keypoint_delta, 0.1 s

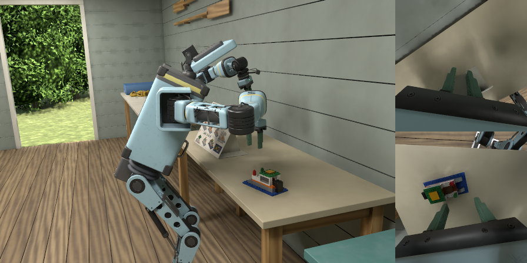R 242 430 1514, 3 100 2, -54 0 84, 60. L 301 289 2011, 31 95 1, -44 15 -88, 24. Base. Camera 615, -1 23 97, 100 4 0

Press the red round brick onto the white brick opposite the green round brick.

R502476509499500500499500500 L500500500 B500500500
